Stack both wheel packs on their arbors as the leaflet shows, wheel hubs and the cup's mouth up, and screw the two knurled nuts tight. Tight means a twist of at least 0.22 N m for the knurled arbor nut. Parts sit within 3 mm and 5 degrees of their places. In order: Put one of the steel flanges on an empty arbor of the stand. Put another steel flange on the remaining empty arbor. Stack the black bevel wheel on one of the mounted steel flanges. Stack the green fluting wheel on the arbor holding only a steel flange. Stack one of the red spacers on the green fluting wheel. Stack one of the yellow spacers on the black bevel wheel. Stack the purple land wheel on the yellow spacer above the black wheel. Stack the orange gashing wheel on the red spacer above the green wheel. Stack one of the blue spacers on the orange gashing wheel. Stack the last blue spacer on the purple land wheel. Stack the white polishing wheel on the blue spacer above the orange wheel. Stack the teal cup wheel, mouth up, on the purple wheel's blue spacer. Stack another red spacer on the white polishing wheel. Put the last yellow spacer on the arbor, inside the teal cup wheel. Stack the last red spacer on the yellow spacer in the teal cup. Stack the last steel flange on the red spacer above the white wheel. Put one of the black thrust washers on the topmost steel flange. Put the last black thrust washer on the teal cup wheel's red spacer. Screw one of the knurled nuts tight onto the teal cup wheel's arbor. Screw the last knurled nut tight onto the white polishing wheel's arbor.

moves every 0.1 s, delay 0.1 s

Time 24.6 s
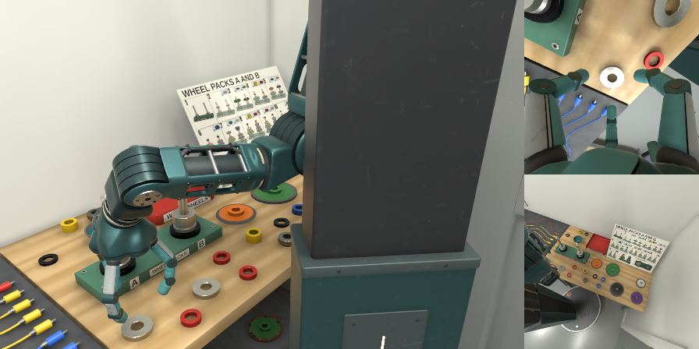C524 R445619392501600500578500438076t500453652i540523652m460523652e514560416

R500504500
hold
hold
R500500500
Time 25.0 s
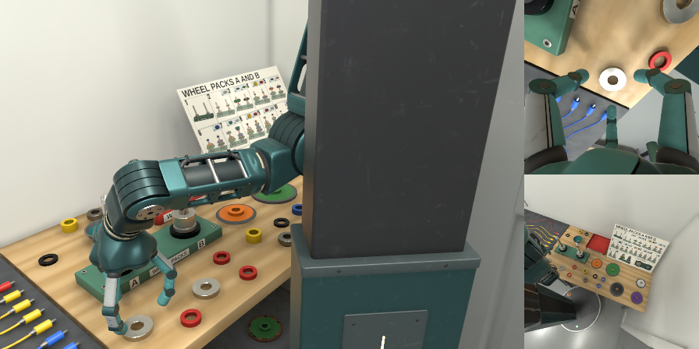C524 R445621391500600500578500438076t500453652i540523652m460523652e514560416

hold
hold
R500506499t500505500i496498500m504498500
R501512498
R501516497m504498500
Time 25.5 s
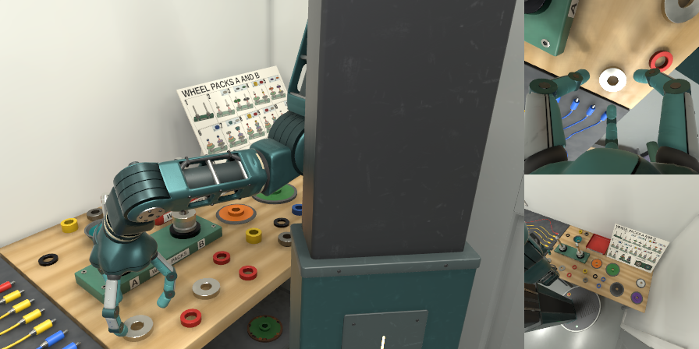C524 R445623391500600500578500438070t500457652i537522652m462522652e514560416

R501515498t500504500i496498500m504498500
R501513499t500504500i496498500m504498500
R500510500t500504500m504498500
R500507500t500504500i496498500m504498500
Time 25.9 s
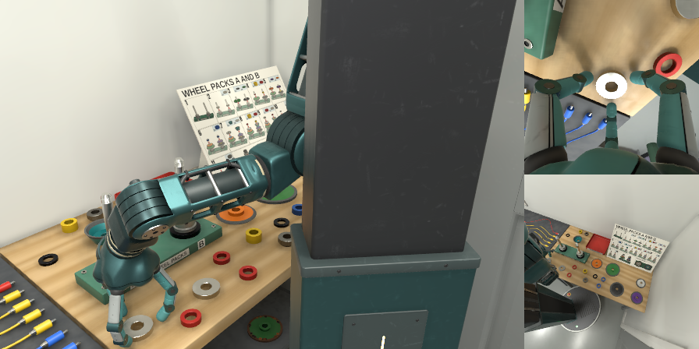C524 R446629390501600500578500438061t500461652i534519652m466519652e514560415

R500504500t500504500i496498500m504498500
Rt500504500m504498500
Rt500504500i497498500m504498500
Rt500504500i497498500m504498500
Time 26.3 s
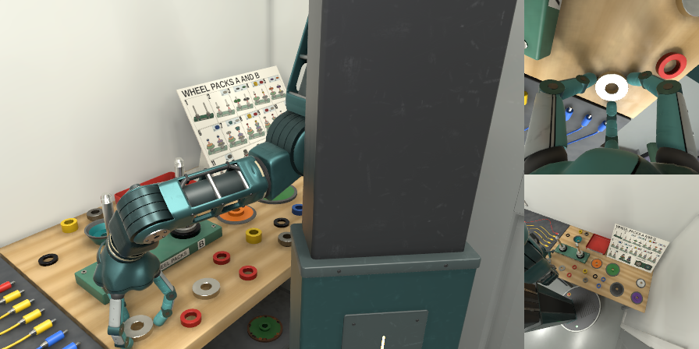C524 R445629390500600500578500438052t500466652i530517652m470517652e513560415

Rt500504500i497498500m504498500
Rt500499500i501500500m504498500
Rt500502499i497498499m503498499
Rt500509497i489494496m511494496
Rt500516495i481489493m518490493
Rt500517495i480488492m520489492
hold
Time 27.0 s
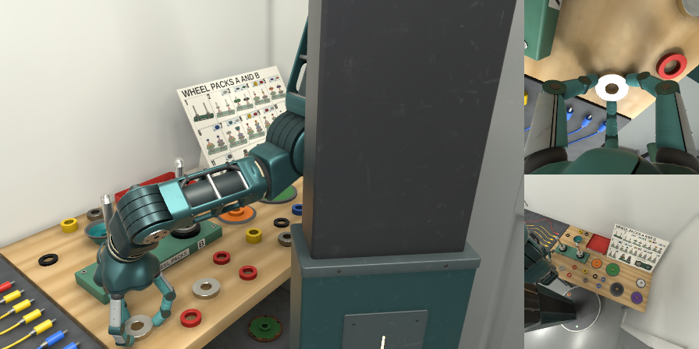C524 R445630390500600500578500438046t500469652i528516652m473515652e513560415

R500500500m519489492
R500493500t500515494
R500484501500500500500
R498471503
R497462506
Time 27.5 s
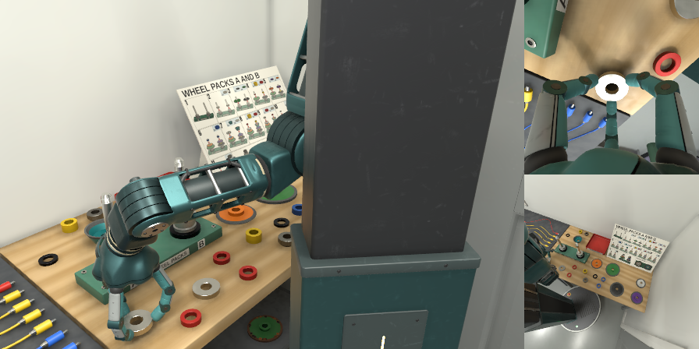C524 R445624391500600500578500438046t500469652i528516652m473515652e514560416

R495454508
R493451511
R492449512
R492449513
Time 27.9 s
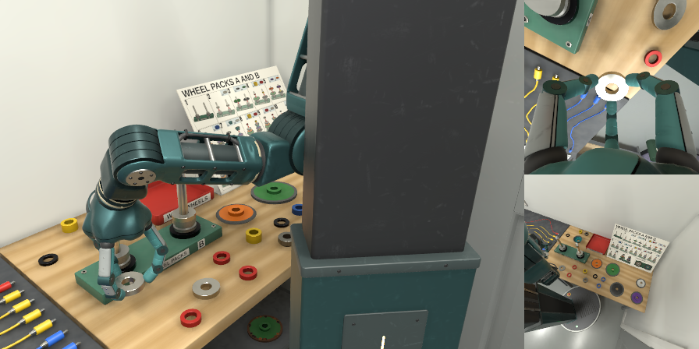C524 R443604395500600500578500438046t500469652i528516652m473515652e513560416

R491449515
R490451518
R488457523
R486465528
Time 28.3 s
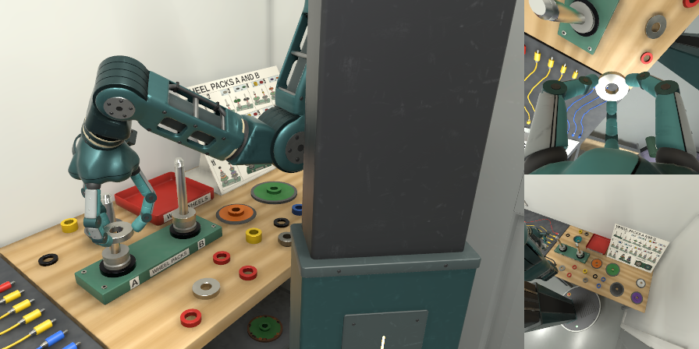C524 R439585402500600500578500438046t500469652i528516652m473515652e506557416

R484475534500499500500
R483485539
R483495542
R484501540
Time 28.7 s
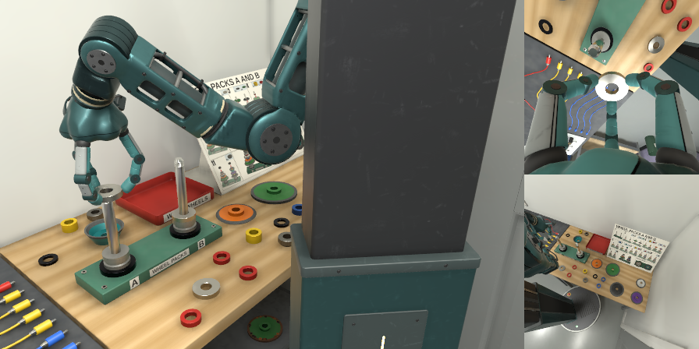C524 R431578417500600499579500439046t500469652i528516652m473515652e499555420

R488505531501500500500
R493507520
R497505509
hold
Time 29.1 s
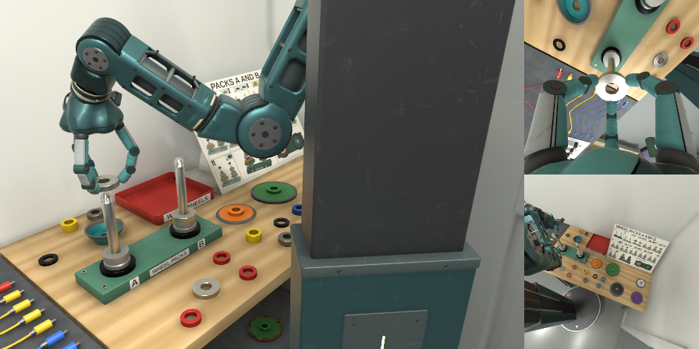C524 R427580427500600500579500439046t500469652i528516652m473515652e498555424

hold
hold
hold
hold
hold
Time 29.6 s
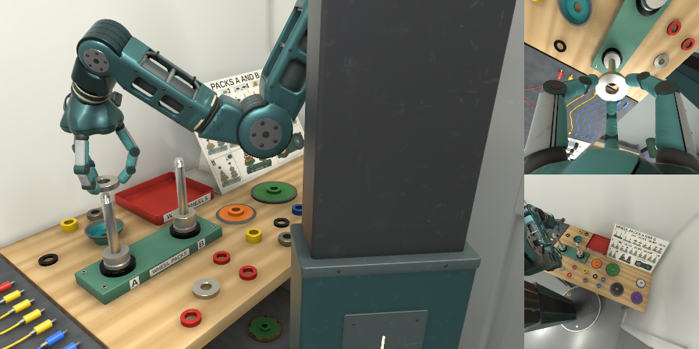C524 R427580427500600500579500439046t500469652i528516652m473515652e498555424

R500506498
R500512497
R501516497
R500516499
R500521500
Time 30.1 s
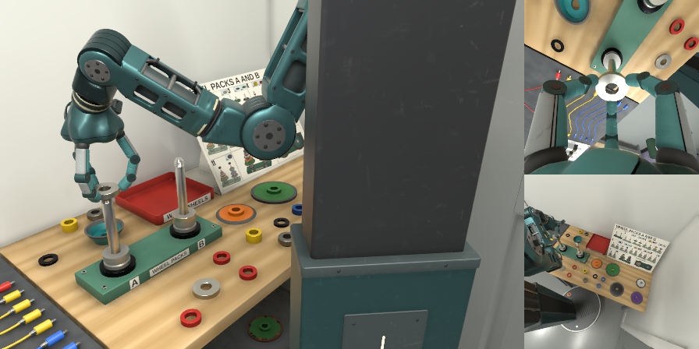C524 R428585426500600500579500439046t500469652i528516652m473515652e500556424

R500526500
R500533500
R500536500
R500536500
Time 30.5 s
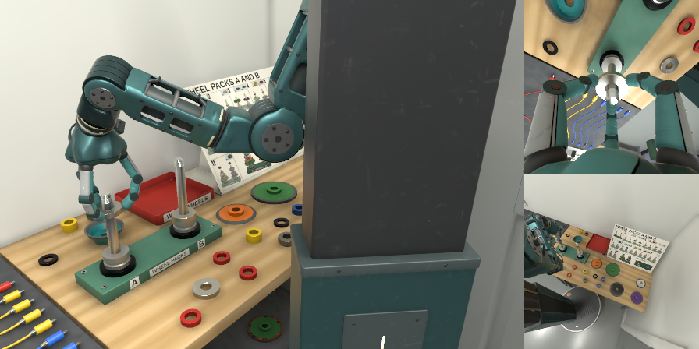C524 R427597426500600500579500439046t500469652i528516652m473515652e504558424

R500531500
R500523500
R501515500i481488492
R501507500
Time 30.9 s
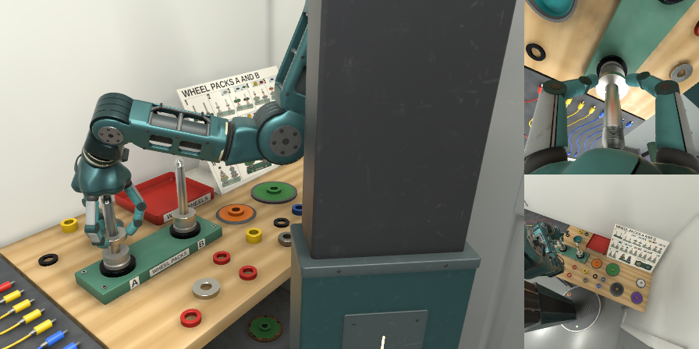C524 R427608426500600500579500439046t500469652i528516652m473515652e506559425

R500502500i481488492
Ri481488492
Ri481488492
Rt500512496i486490494m514492494
Rt500504499i495497499m505497499
R500498500t500499500i501500500m499500500
R500497500t500499500
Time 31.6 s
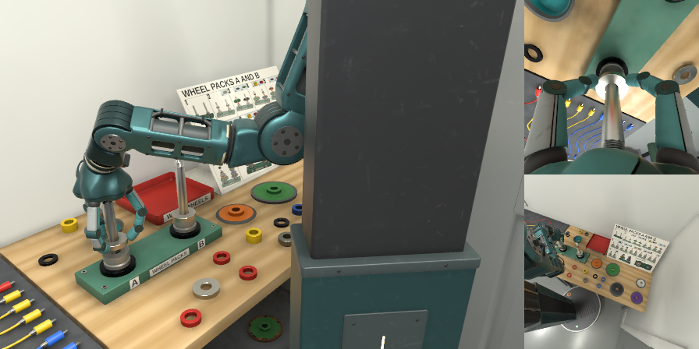C524 R428610426500600500579500439048t500468652i528516652m473516652e506559425

R500496500t500498500i501501500m499501500
Rt500497500i502501500m498501500
Rt500492500i506504500m493504500
hold
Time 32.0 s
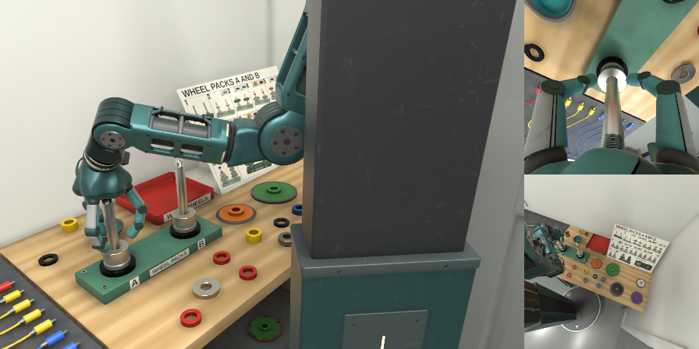C524 R427609426500600500579500439052t500465652i530517652m471517652e506559425

Rm495503500
Rt500498501i503501501m497502501
Rt500493502i507504502m493504502
Rt500479504i518510504m482511504
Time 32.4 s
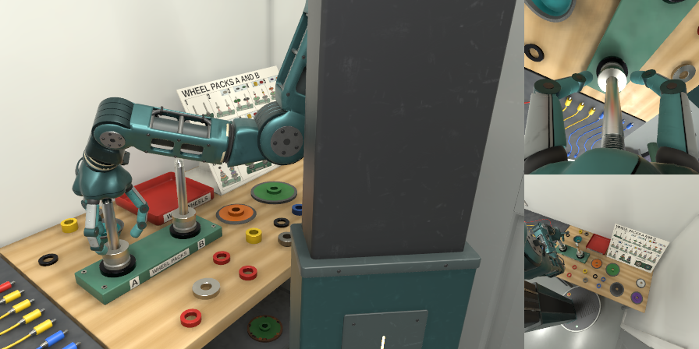C524 R427609426500600500579500439068t500458653i537521653m464521653e506559425

Rt500466502i529517502m472516502
Rt500466498i531518498m470517498
Rt500479497m478513496
Rt500488497m488507497
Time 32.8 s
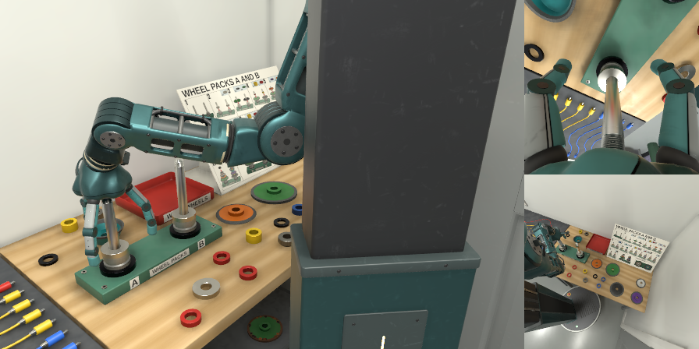C524 R428609426500600500579500439143t500420654i569540654m432539654e506559425

hold
Rt500496499
Rt500499500
R500497500t500510500i497498500m504498500
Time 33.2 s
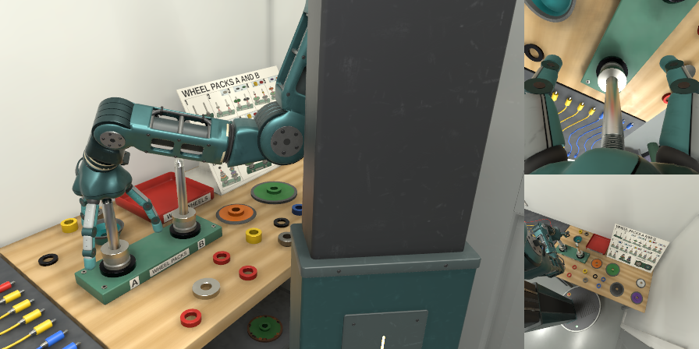C524 R428609426500600500579500439148t500414652i572542653m427542653e506559425

R500488500t500514500i492495500m509495500
R500477500i490494500m510494500
R500465500t500508500i491495500m509495500
R500457500t500505500i491495500m509495500
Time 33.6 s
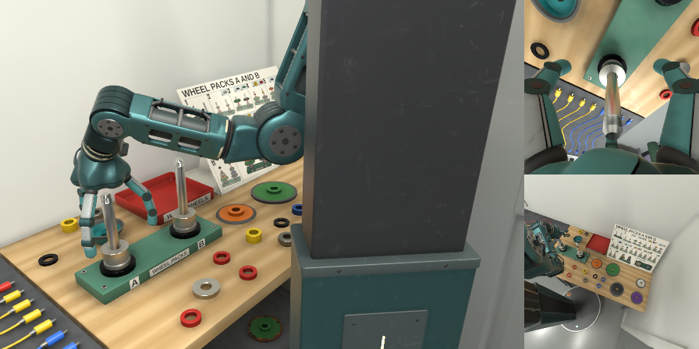C524 R428600426500600500579500438127t500429653i562536653m437536653e505558424

R500457500t500505500i490495500m509495500
R502464502t500505500i490494500m509495500
R509474507500502499500t500506500i491495500m509495500
R518482515500505500500t500507500i490494500m510494500
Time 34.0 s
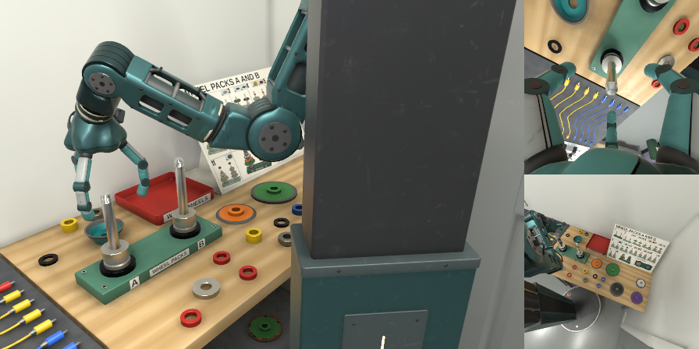C524 R429585427500600500578500438106t500436653i551529653m448530653e501557424

R529485524500507500500t500508500i490494500m510494500
R537486531500509499500t500508500i490494500m510494500
R542487534500511499500t500508500i490494495m510494496
R543489535500512499500t500508500i496497499m504497500
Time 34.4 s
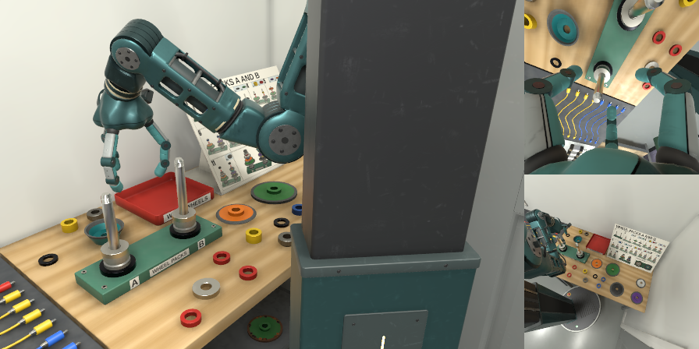C524 R442579438499600500570500429080t500445653i539522652m460523652e509560428

R543491536500512499500t500508500i497498496m504498497
R543494536500512499500t500511495m502499497
R544498536501513499500t500502499i495497497m506497497
R545503535501514499500t500501500i500500499m500500499
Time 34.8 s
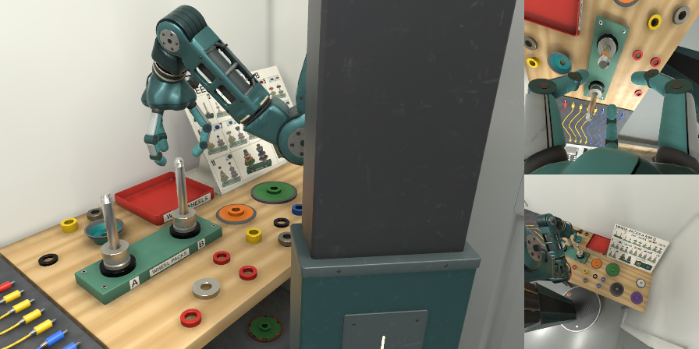C524 R460577453500600500557500418066t500456650i535520648m465520648e519562431

R544509534500515500500t500504499i497498499m503498499
R544515533500515500500t500512497i492495497m508495497
R544519531501515499500t500503497i501501501m499501500
R544521530501515499500i504502501
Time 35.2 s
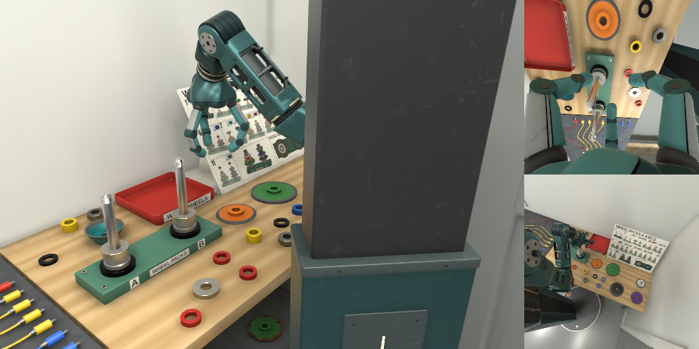C524 R477582467499600499538500407054t500463649i530517646m470517647e533564430

R544521529501514499500t500496499
R545520528501514499500
R545520528501515500500
R546521528501516500500
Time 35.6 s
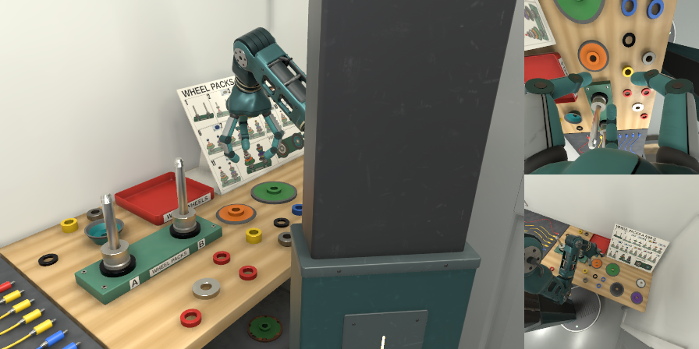C524 R495590479499600499518499402065t500459648i535520648m465520648e542563423

R546522527501516499500
R545522526501515499500
R545523526501515499500
R545524525501514499500
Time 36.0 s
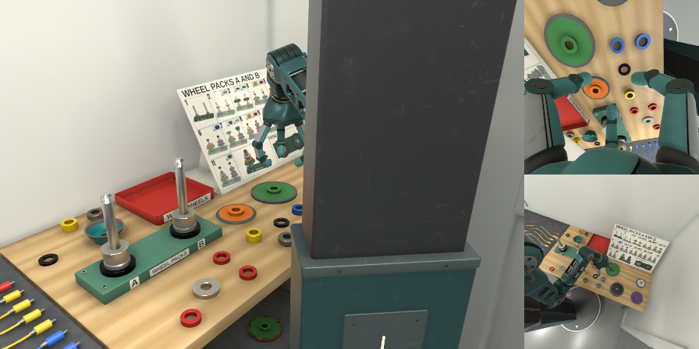C524 R514599490499600499496499400065t500459648i535520648m465520648e541563417

R545524525501514499500
R546525526501513499500
R546525526501513499500
R544526525501512499500
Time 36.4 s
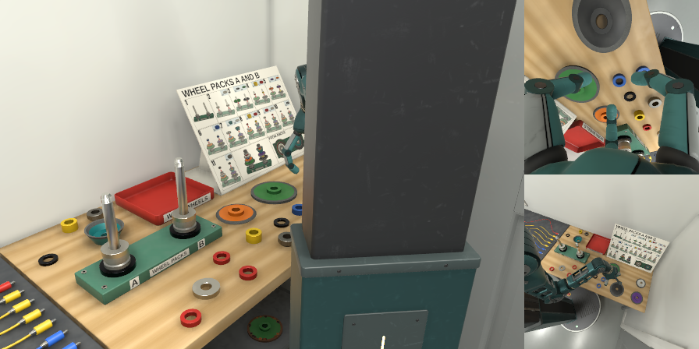C524 R532609501499600500477499403065t500459648i535520648m465520648e536563419

R540527522501511499500
R533526519501510499500
R523521513501507499500
R513516508
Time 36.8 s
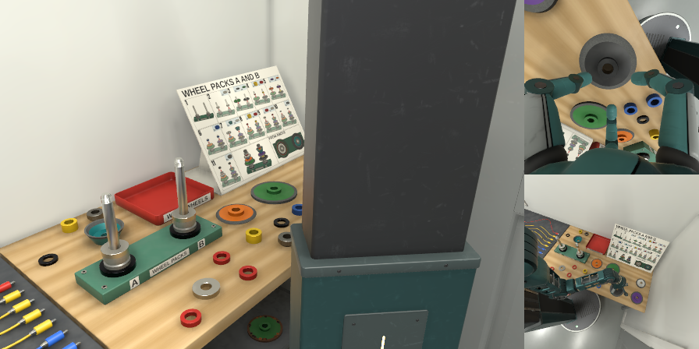C524 R546619509499600500464500407065t500459648i535520648m465520648e535564426

R505508504500501499500
hold
hold
hold
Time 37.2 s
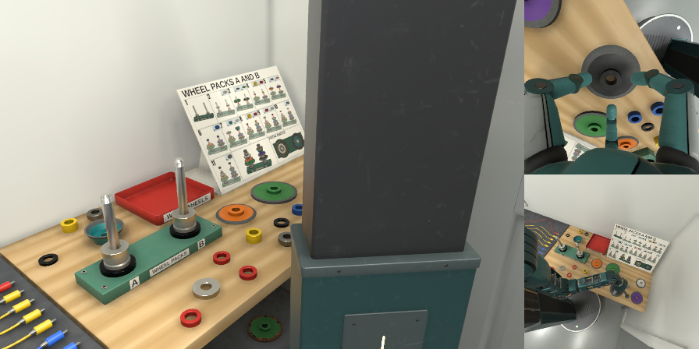C524 R547621509500600500463500407065t500459648i535520648m465520648e535564427

R500500500
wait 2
R500507500t500504496i497498495m503498495
R500515501t500506492i496497493m504498493
R500519501i496498493m504498493
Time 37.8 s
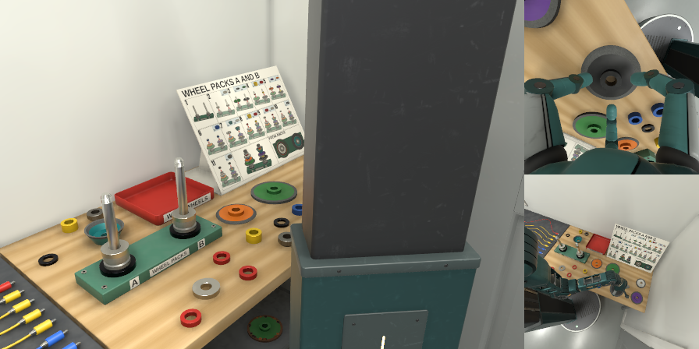C524 R547624510500600500463500407058t500463644i532519644m468519644e535564428

R500518501t500503496i496498493m503498493
R501515500i496498495m504498495
R501512500t500501499i496497497m504498496
R500508500t500501498i496498499m504498498
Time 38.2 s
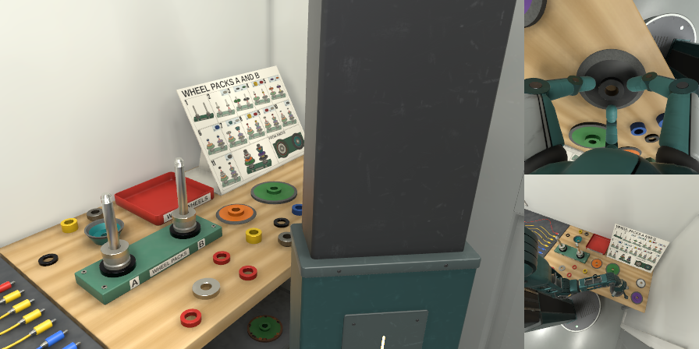C524 R547630510500600500463500407049t500466640i528516637m472516637e535564428

R500505500t500502497i496498499m504498499
Rt500503498i495497500m504497500
R500501500t500504499m504498500
Rt500504499i496498500m504498500
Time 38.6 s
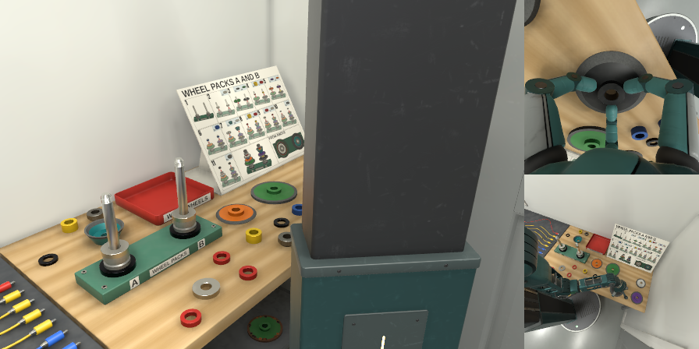C524 R547632510500600500463500407040t500469637i523513637m476514637e535564428

Rt500503500i500500499m499500500
Rt500505500
Rt500505500
Rt500505500
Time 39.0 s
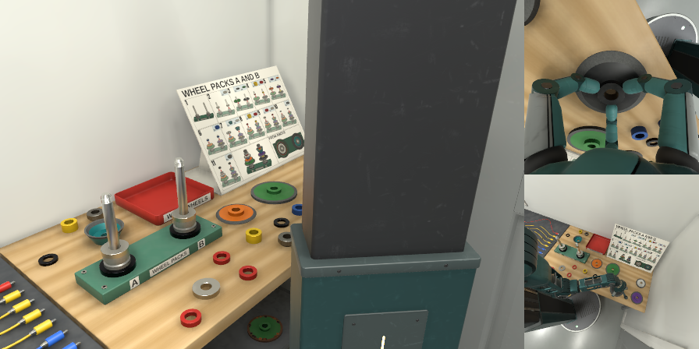C524 R547632510500600500463500407038t500474637i523514636m476514637e535564428

Rt500503498i493496497m507496497
Rt500507495i487492493m514492492
Rt500510492i482490488m519489487
Rt500510493i483491489m517490488
Rt500510494
R500498501m517491489
R500492500
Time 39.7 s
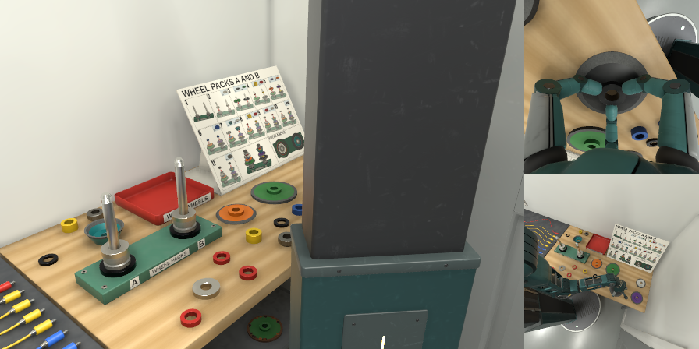C524 R547632510500600500463500407034t500476635i522513636m477513636e535564429

R498485499m517491489
R491479495501498500500
R483475492500496500500
R473470487500493500500
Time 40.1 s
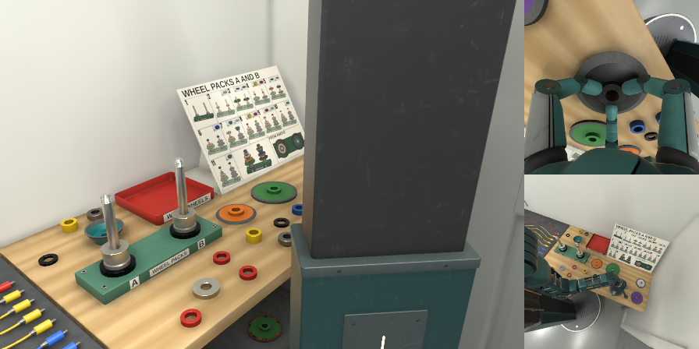C524 R545626509500600501465501406034t500476635i522513636m477513636e535564425

R466466484500491500500
R461466481500490501500
R460466481499490501500
R460467481499489501500
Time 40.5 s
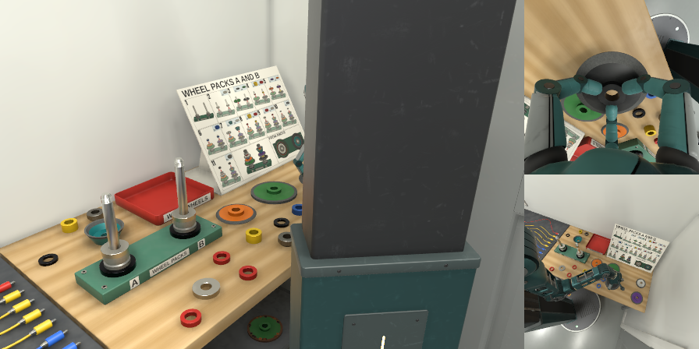C524 R531612502500600501477501403034t500476635i522513636m477513636e537563419

R460467481499489500500
R460467480499488501500
R459466480500488501500i483491489m518491489
R459466480500488501500i483491489m518491489
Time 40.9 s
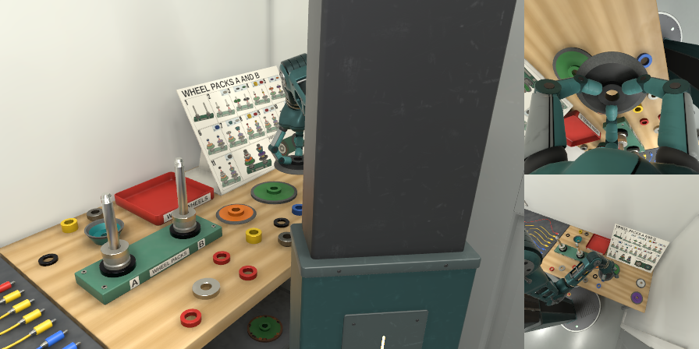C524 R515599493500600501493501400034t500476635i522513636m477513636e540563419

R460466481499488500500i483491489m518491489
R460466480499488500500i483491489m518492489
R459467480499488501500i483491489m518492488
R458471478499488501500i483491489m518492489
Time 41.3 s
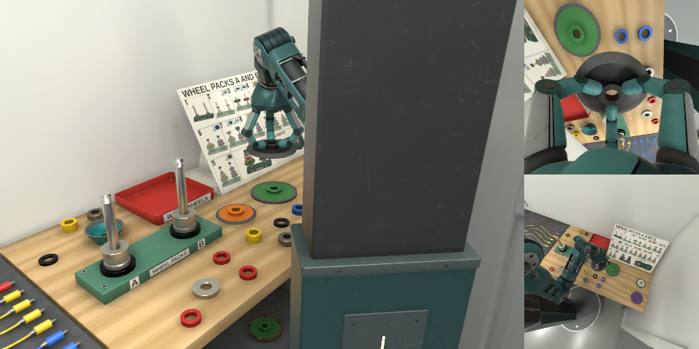C524 R499585485501600501509501400034t500476635i522513636m477513636e537564427

R455476476499488500500i483491489m518492489
R453483474499488500500i483491489m518492489
R452490473499488500500i483491489m518492489
R451496473499489500500i483491489m518492489
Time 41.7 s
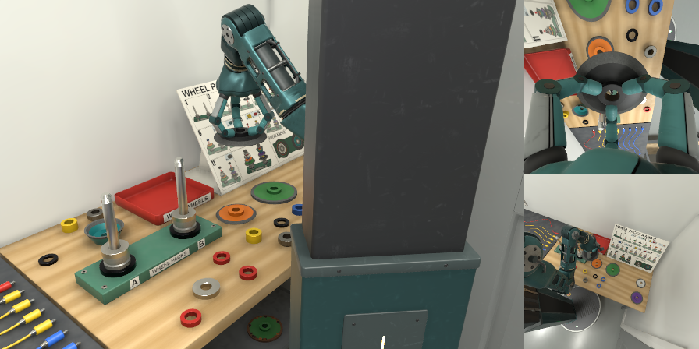C524 R481577474500600501526501403034t500476635i522513636m477513636e527563433

R451499472499489501500i483491489m518492489
R454503474499490501500i483492489m518492489
R459505476499491501500i483492489m518492489
R468506482499493501500i483492489m518492489
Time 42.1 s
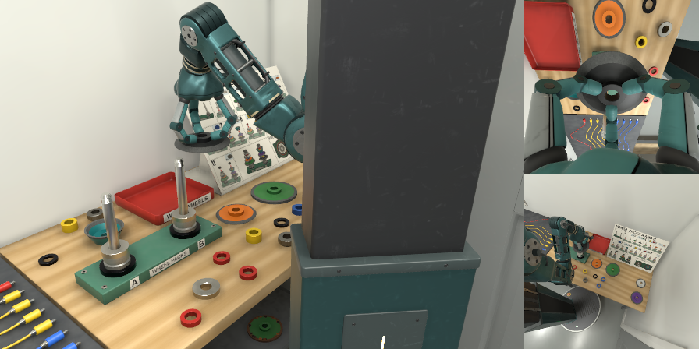C524 R463577463500600501540500408034t500476635i522513636m477513636e517562433

R478506488500495501500t500509495i483492489m518492489
R489504494i483492489m518492489
Ri483492489m518492489
R500499500i483492489m518492489
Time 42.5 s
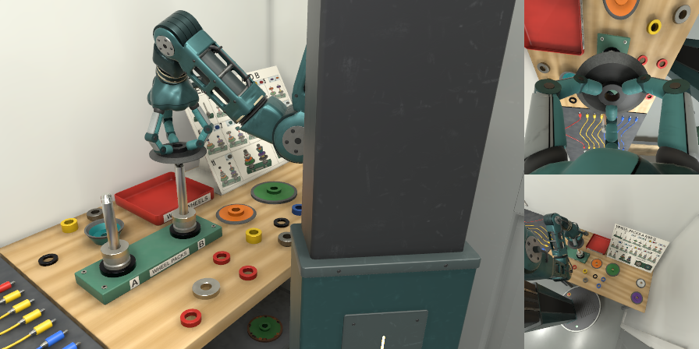C524 R455579458500600501545501411034t500476635i522513636m477513636e515561433

Ri483492489m518492489
Ri483492489m518492489
Ri483492489m518493489
Ri483492489m518493489
Ri483492489m519493489
Ri483492489m519493489
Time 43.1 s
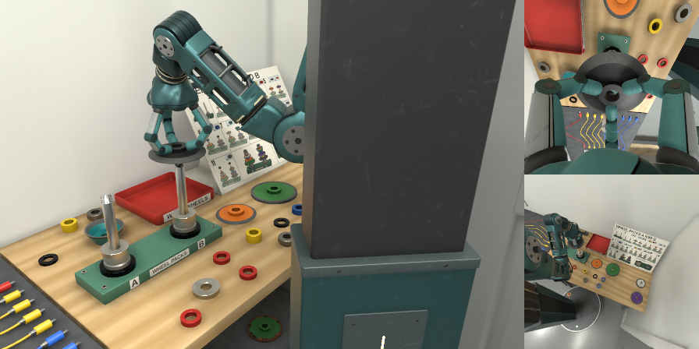C524 R455579458499600500545501411034t500476635i522513636m477513636e515561433

Ri482492489m519493489
R500500500i482492489m519493489
R500505500i482492489m519493489
R500511501i482492489m519493489
R501515501i482492489m519493489
R501516500i482492489m519493489
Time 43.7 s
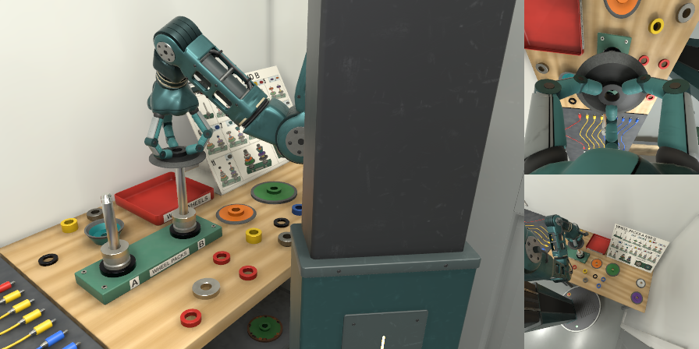C524 R455583459500600500545500411034t500476635i522513636m477513636e517562432

R501519500i482492489m519493489
R500523500i482492489m519493489
R500529500i482492489m519493489
R500533500500500500500i482492489m519493489
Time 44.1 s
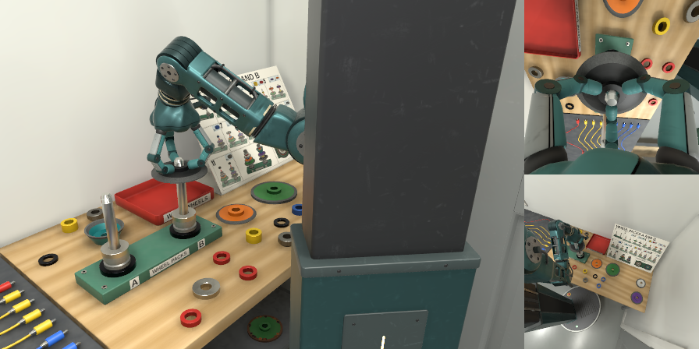C524 R455593459500600500545500411034t500476635i522513636m477513636e522563431

R500533500i482492489m519493489
R500528500i482492489m519493489
R501520500i482492488m519493488
R500513500i482492488m519493488
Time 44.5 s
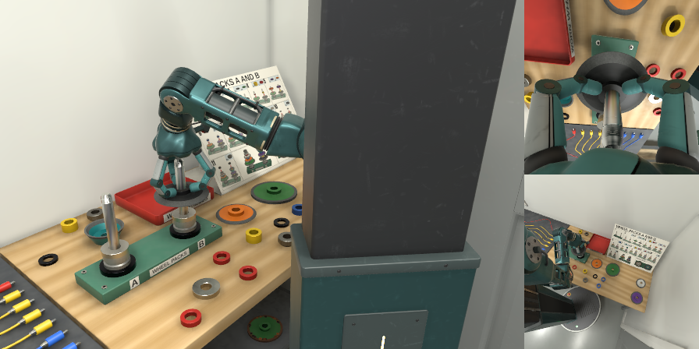C524 R455605459500600500545500411034t500476635i522513636m477513636e526563431

R500506500i482492488m519493488
Ri482492488m519493488
Ri482492488m519493488
Ri482492488m519493488
Rt500507497i486494492m515495492
Rt500502499i495498498m506498498
R500497500t500499500i500500501m500500501
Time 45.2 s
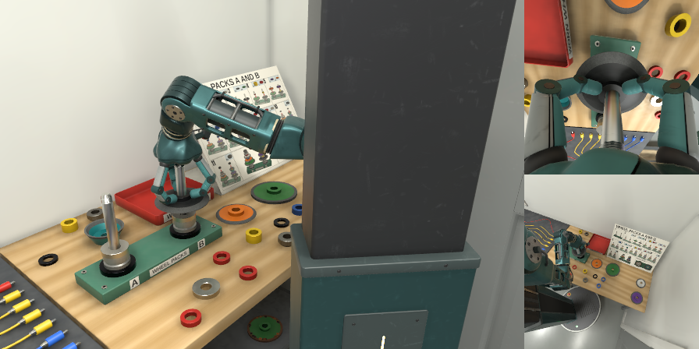C524 R455606459500600500545500411034t500476636i522513636m477513636e526563431

R500490500t500499500i501501500m499501500
R500480500t500498499i501501499m499501499
R500467500t500494500i505503499m495503499
R500457500t500491505i509505507m491505508
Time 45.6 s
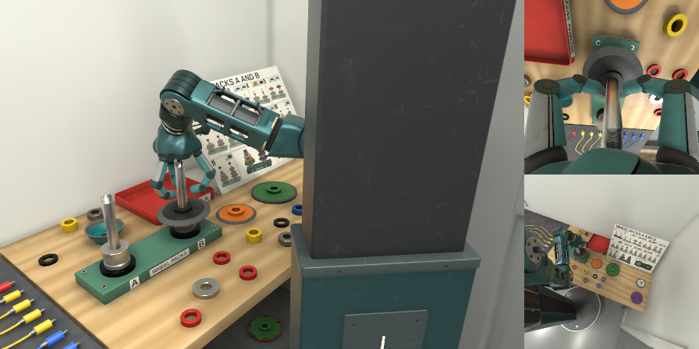C524 R455601459500600500545501411037t500474635i523513636m476514636e525563431

R500452500t500488511i511507512m491505510
R502454501t500490511m492504510
R506459507499501499500
R512466514499503499500t500496504
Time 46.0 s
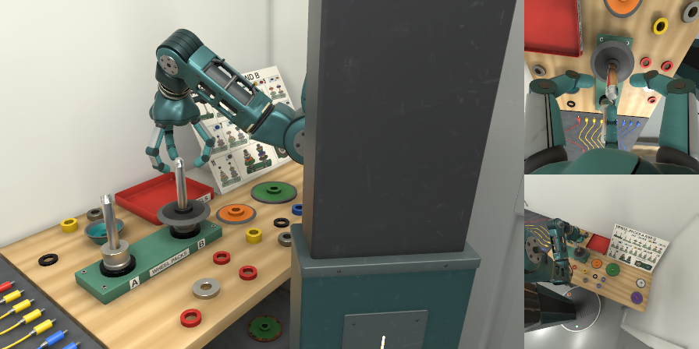C524 R456582459499600500545501411063t500461646i535520647m466520647e516562433

R520474523500504499500t500499501
R527482530500505499500
R532495535500506500500t500502498
R534506538500507500500
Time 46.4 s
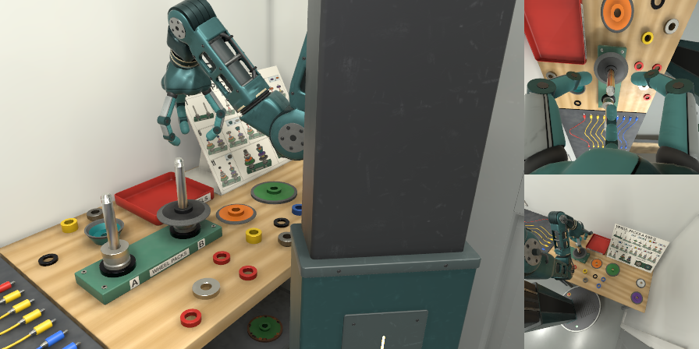C524 R464572469500600500540500408065t500459648i535520648m465520648e516561437

R535517538500507499500t500499500
R533524537501507499500
R532530535501507500500
R530533533501507500500
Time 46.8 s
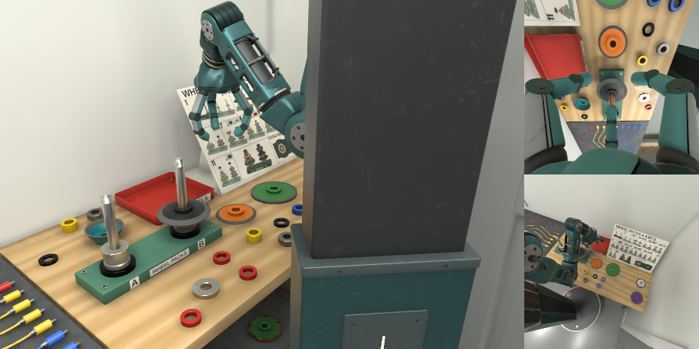C524 R477580485500600499530499405065t500459648i535520648m465520648e525563437

R529535532501507500500
R529537531501507500500
R529538531501507500500
R528539530501506500500
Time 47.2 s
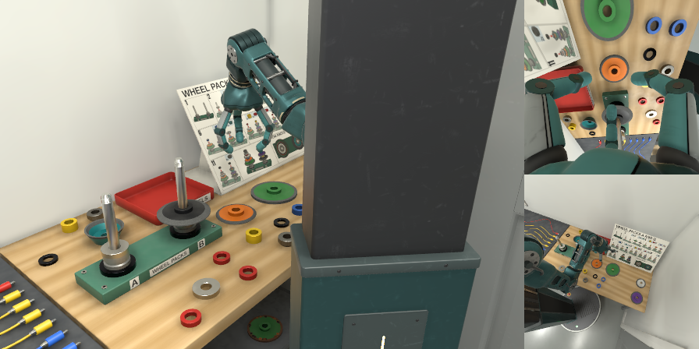C524 R489594498500600499520499402065t500459648i535520648m465520648e531563434

R527539529501505500500
R526540528501505500500
R523539526501504500500
R520537522501503499500
